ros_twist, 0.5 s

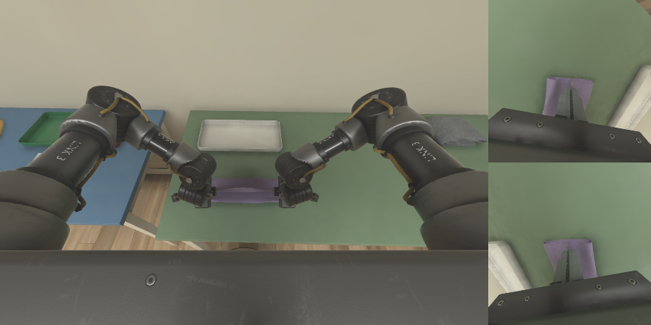R 408 -149 34, 40 1 -92, -92 0 -40, 2. L 407 142 34, 39 0 -92, 92 1 39, 2. Base. Head 0 57. Camera 120 -1 700, 54 0 -84, 0 -100 0

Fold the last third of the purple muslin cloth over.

right_twist: {linear: {x: -0.004, y: -0.001, z: -0.009}, angular: {x: 0.00, y: -0.02, z: 0.00}}
right_gripper: {position: 0.004}
left_twist: {linear: {x: -0.005, y: 0.001, z: -0.008}, angular: {x: 0.00, y: -0.03, z: 0.00}}
left_gripper: {position: 0.004}
cmd_vel: {linear: {x: 0.000, y: 0.000}, angular: {z: 0.000}}
head: {pan: 0.00, tilt: 0.00}
